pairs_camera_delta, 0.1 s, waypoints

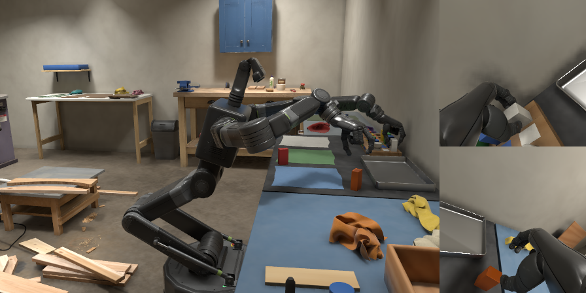R 475 15 1265, 21 97 7, 74 -12 -67, 52, tips 15 13 124, 23 81 126, 6 80 125, -10 40 66, -21 39 60. L 792 -18 1683, 17 96 23, -96 10 28, 19, tips 14 -28 125, 23 -62 125, 6 -62 125, -10 -43 56, -22 -41 51. Base. Camera 459, -2 -97 -24

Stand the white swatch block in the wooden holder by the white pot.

R: position x=+0 y=-1 z=+0 grip=+1 thumb thumb_x=+0 thumb_y=-1 thumb_z=+0 index index_x=+0 index_y=+0 index_z=+0 middle middle_x=+0 middle_y=+0 middle_z=+0 ring ring_x=+0 ring_y=+0 ring_z=+0 little little_x=+1 little_y=+0 little_z=+0 | L: position x=+0 y=+0 z=+0 grip=+2 thumb thumb_x=+0 thumb_y=+1 thumb_z=+0 index index_x=+0 index_y=-1 index_z=+0 middle middle_x=+0 middle_y=-2 middle_z=+0 ring ring_x=+0 ring_y=+0 ring_z=+0 little little_x=+0 little_y=+0 little_z=+0
